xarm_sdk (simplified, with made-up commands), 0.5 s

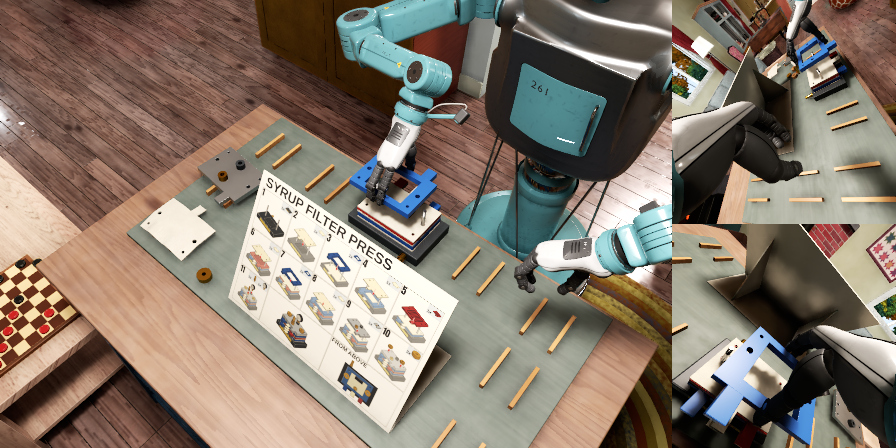R 560 -138 149, -1 -1 -100, 100 0 -1, 94, tips 15 -9 124, 21 99 125, 4 100 125. L 620 219 209, 0 0 -100, -41 91 0, 34, tips 15 -22 124, 21 -71 125, 4 -71 125. Base. Camera 1196 301 1012, -44 -42 -79, -66 75 -3
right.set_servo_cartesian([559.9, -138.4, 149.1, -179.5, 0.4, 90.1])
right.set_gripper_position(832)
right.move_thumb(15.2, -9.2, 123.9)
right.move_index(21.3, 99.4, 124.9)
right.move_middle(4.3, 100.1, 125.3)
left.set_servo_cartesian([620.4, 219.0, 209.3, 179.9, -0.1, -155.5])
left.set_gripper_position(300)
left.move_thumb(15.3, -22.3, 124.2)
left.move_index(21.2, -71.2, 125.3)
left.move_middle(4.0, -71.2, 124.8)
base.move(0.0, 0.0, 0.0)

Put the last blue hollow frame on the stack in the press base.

right.set_servo_cartesian([560.2, -118.0, 137.0, -178.9, 1.0, 90.1])
right.set_gripper_position(700)
right.move_thumb(16.1, 23.9, 126.9)
right.move_index(20.1, 76.4, 126.2)
right.move_middle(4.2, 88.9, 125.5)
left.set_servo_cartesian([620.2, 218.9, 209.6, 179.9, -0.1, -155.5])
left.set_gripper_position(301)
left.move_thumb(15.4, -22.0, 124.2)
left.move_index(21.2, -71.3, 125.2)
left.move_middle(4.1, -70.7, 124.7)
base.move(0.1, 0.0, 0.0)
